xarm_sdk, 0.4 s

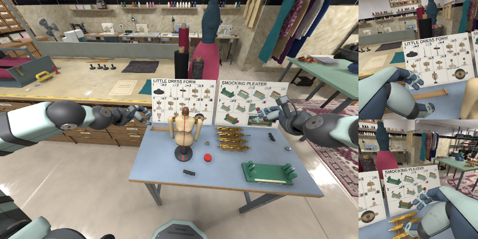R 482 -260 318, 51 50 -70, 70 -71 0, 35, tips 12 16 104, 20 64 105, 5 64 105, -8 34 55. L 498 168 257, 20 -62 -76, -95 -30 -1, 38, tips 12 -14 104, 20 -64 106, 5 -65 105, -8 -34 55. Base. Head 5 44. Camera 136 6 620, 71 6 -70, 8 -100 0
right.set_servo_cartesian([482.2, -259.8, 318.4, 179.6, -45.4, 45.1])
right.set_gripper_position(373)
right.move_thumb(12.4, 15.6, 104.0)
right.move_index(20.3, 63.6, 105.4)
right.move_middle(4.9, 63.5, 105.4)
right.move_ring(-8.1, 33.9, 55.4)
left.set_servo_cartesian([498.0, 167.8, 256.6, -179.2, -40.8, -73.1])
left.set_gripper_position(404)
left.move_thumb(12.5, -13.6, 104.4)
left.move_index(20.4, -64.4, 105.6)
left.move_middle(5.0, -64.6, 104.9)
left.move_ring(-8.2, -34.1, 55.3)
base.move(0.0, 0.0, 0.0)
head.move(4.6, 44.3)

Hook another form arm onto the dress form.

right.set_servo_cartesian([481.6, -259.2, 318.8, 179.6, -45.4, 45.1])
right.set_gripper_position(377)
right.move_thumb(12.5, 14.8, 104.3)
right.move_index(20.2, 63.7, 105.4)
right.move_ring(-8.1, 34.0, 54.7)
left.set_servo_cartesian([497.0, 223.8, 288.3, -180.4, -43.5, -56.8])
left.set_gripper_position(402)
left.move_thumb(12.3, -13.7, 104.4)
left.move_index(20.3, -64.5, 105.6)
left.move_middle(4.9, -64.6, 104.8)
left.move_ring(-8.2, -34.2, 55.1)
base.move(-0.1, -0.2, 0.0)
